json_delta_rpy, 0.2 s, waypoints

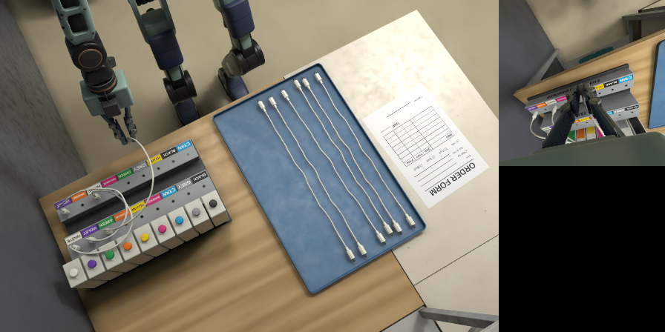R 368 -326 118, 30 -9 -95, 12 99 -5, 12. Base. Camera 827 -225 1160, -23 12 -96, 45 89 0

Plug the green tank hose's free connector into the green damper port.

{"arm": {"position": {"x": 26.6, "y": -35.9, "z": -20.0}, "rotation": {"roll": 1.6, "pitch": -6.6, "yaw": 4.4}, "grip": 0.00}}
